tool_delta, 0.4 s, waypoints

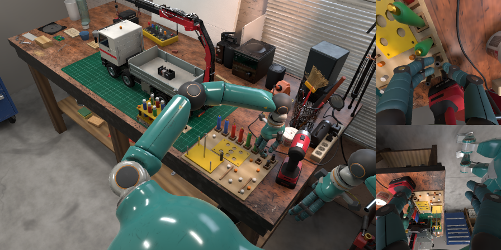R 341 746 478, -25 94 22, -67 0 -74, 110, tips 0 -64 146, 12 63 147, -12 63 147. L 306 866 771, -1 100 0, 93 1 37, 16, tips 0 17 146, 12 -16 147, -12 -16 146. Base. Camera 1735, 0 69 73, 100 0 0

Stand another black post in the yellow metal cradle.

R500500500500500500501t500500500i500500500m500500500 L500500500500500500485t500491500i500507500m500508501 B500500500
